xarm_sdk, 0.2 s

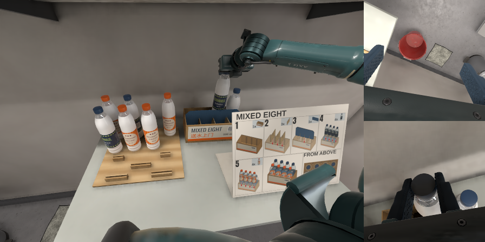R 587 -416 314, 78 -25 -57, -30 -95 0, 30. L 272 396 329, 0 0 -100, 0 100 0, 110. Base. Head -21 39. Camera 110 -32 515, 73 -28 -63, -36 -93 0
right.set_servo_cartesian([587.2, -415.8, 313.8, -179.8, -55.1, -17.8])
right.set_gripper_position(235)
left.set_servo_cartesian([272.1, 395.9, 329.4, 180.0, 0.0, -180.0])
left.set_gripper_position(850)
base.move(0.0, 0.0, 0.0)
head.move(-21.2, 38.7)

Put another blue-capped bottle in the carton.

right.set_servo_cartesian([586.0, -415.5, 283.8, -179.9, -55.0, -17.7])
right.set_gripper_position(0)
left.set_servo_cartesian([271.6, 396.4, 329.3, 180.0, 0.0, -180.0])
base.move(-0.1, -0.1, 0.0)
